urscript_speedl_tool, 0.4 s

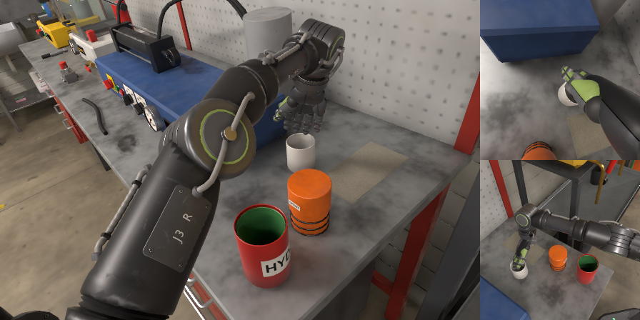R 50 400 561, -30 85 -44, 11 49 86, 26, tips 53 94 69, 29 131 87, 5 140 91, -18 130 90, -41 110 80. Camera 539, -9 62 78, 99 14 0

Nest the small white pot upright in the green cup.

speedl(in_tool([-0.008, 0.002, -0.001, -0.01, 0.04, 0.06]), a=5)
rq_move(176)
set_thumb([0.000, 0.000, 0.000])
set_index([0.000, 0.000, 0.000])
set_middle([0.000, 0.000, 0.000])
set_ring([-0.001, -0.004, 0.004])
set_little([0.000, 0.000, 0.000])
